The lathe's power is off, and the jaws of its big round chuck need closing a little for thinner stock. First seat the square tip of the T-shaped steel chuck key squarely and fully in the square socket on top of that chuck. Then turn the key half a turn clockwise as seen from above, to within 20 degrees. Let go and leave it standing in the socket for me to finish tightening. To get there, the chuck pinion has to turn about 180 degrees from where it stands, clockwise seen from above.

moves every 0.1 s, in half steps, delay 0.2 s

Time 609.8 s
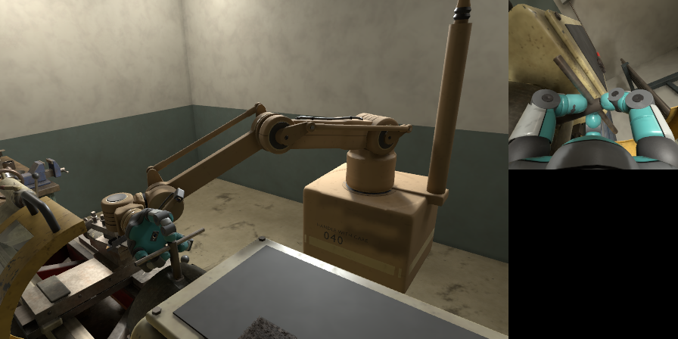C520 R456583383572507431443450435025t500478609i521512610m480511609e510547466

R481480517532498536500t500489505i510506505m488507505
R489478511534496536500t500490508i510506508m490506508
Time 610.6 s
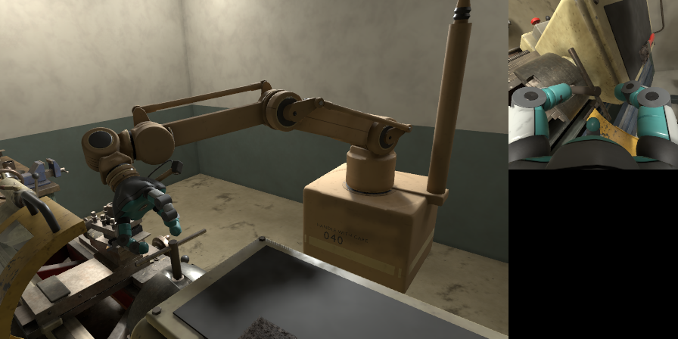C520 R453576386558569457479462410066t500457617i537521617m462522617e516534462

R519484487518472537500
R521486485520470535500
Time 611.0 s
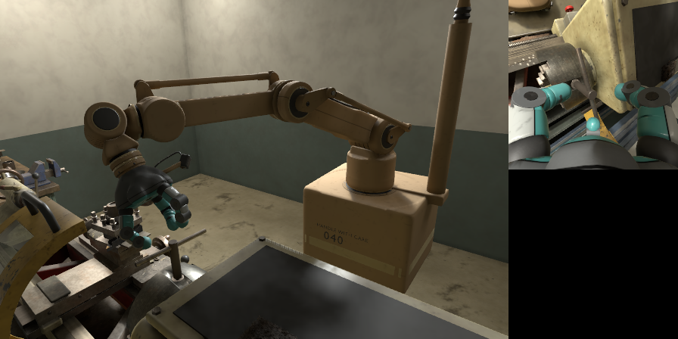C520 R456573384545586475505470405066t500457617i537521617m462522617e521528458

R526498494515476541500
R526504498513480545500
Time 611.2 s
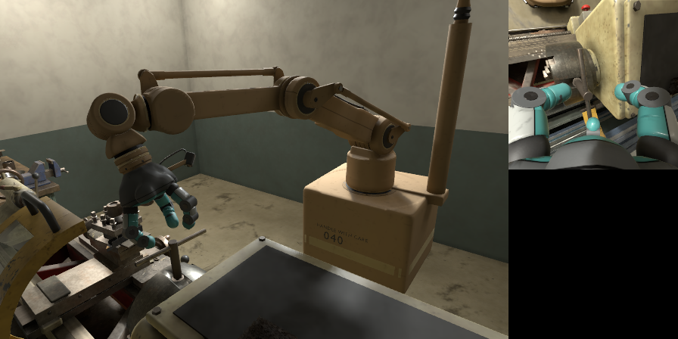C520 R458572382536592486519479404066t500457617i537521617m462522617e525525456

R520514499508486540500
R514526499504494528500
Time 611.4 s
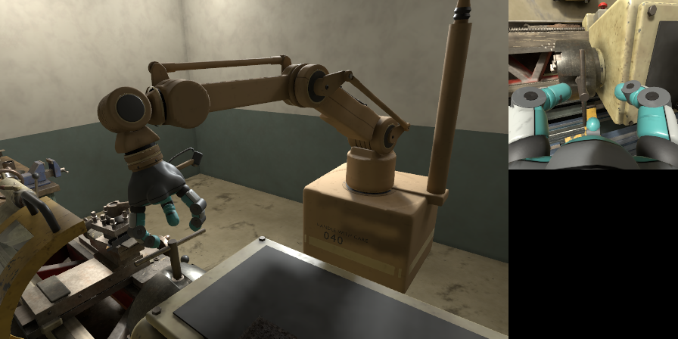C520 R461572381518598496533490406066t500457617i537521617m462522617e535513455

R506532500503498514500
R500530500502500506500
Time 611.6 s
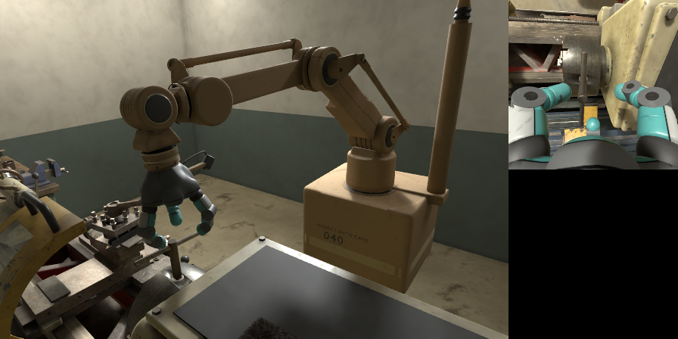C520 R463574381505600499538497408066t500457617i537521617m462522617e539507456

R500524500
R502516500
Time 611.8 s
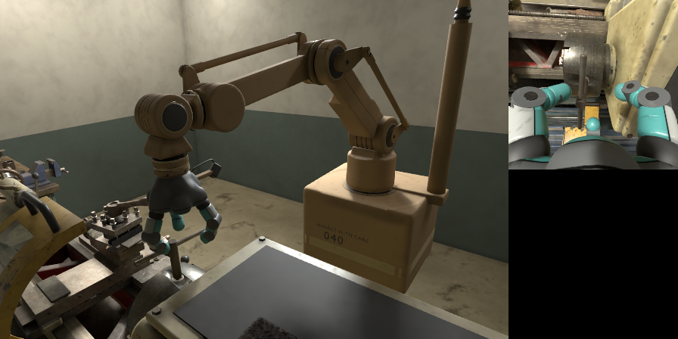C520 R463577381501600500539500408066t500457617i537521617m462522617e540507456

R502508500
R500504500
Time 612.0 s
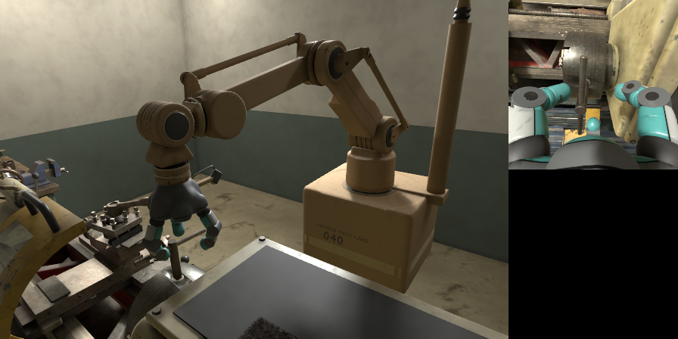C520 R463580381500600500538500408066t500457617i537521617m462522617e540508456

hold
hold
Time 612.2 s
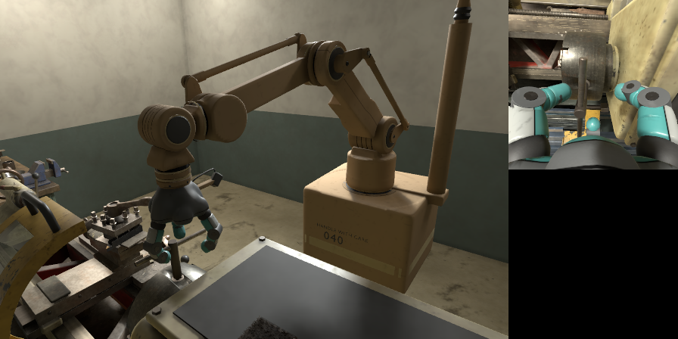C520 R463581381500600500538500408066t500457617i537521617m462522617e539508456

hold
hold
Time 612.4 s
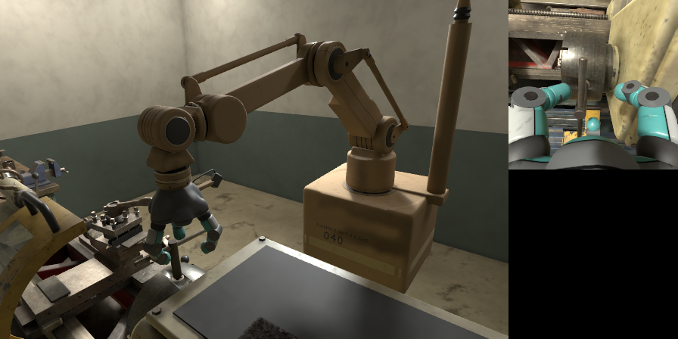C520 R463581381501600500538500408066t500457617i537521617m462522617e539508456

R500500500500512500500
R500500496500526500500
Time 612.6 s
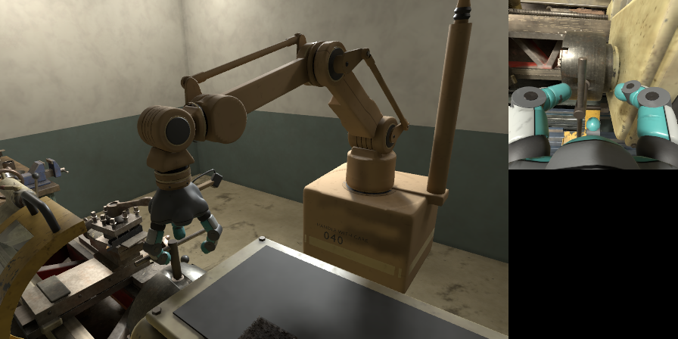C520 R463581381501600500538500408066t500457617i537521617m462522617e539508456

R500498494500536500500
R498498492500546500500
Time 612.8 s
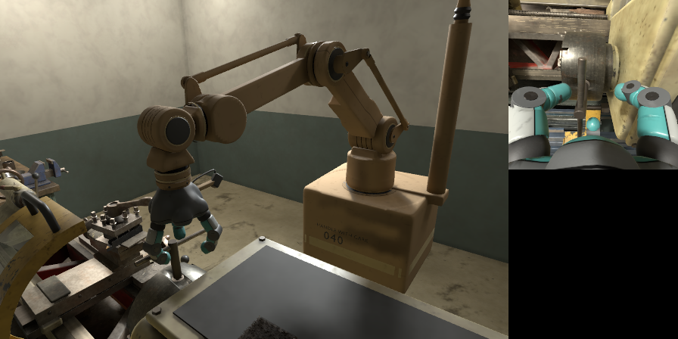C520 R463581381501600500535500406066t500457617i537521617m462522617e539508455

R496498492500556500500
R493500490498564500500
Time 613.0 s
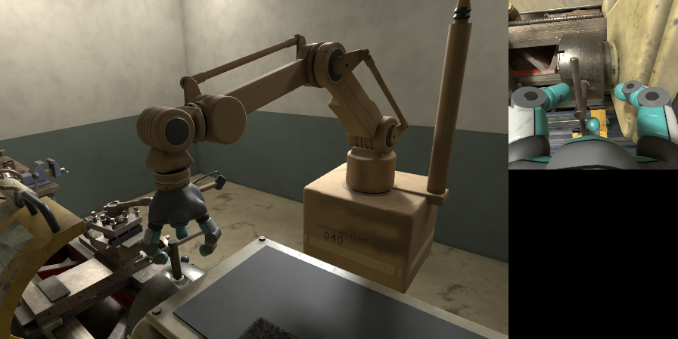C520 R463581380501600500518500402066t500457617i537521617m462522617e539509455

R491500491498574500500
R488500493500584500500t500501500
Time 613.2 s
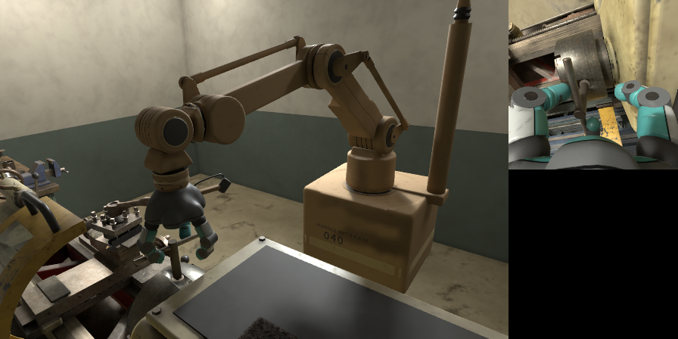C520 R462581379501600500496500400066t500456617i537521617m462522617e538510454

R486502493500588500500t500502500
R486502495500588500500
